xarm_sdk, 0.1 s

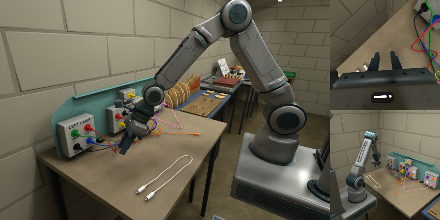R 546 309 123, 33 36 -87, 74 -67 0, 30. Base. Camera 173 723 492, 42 -83 -37, -88 -46 4
arm.set_servo_cartesian([545.6, 308.9, 123.4, 179.7, -29.5, 48.1])
arm.set_gripper_position(229)
base.move(0.0, 0.0, 0.0)

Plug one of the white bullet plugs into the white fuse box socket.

arm.set_servo_cartesian([495.2, 320.6, 104.5, 180.1, -29.6, 66.4])
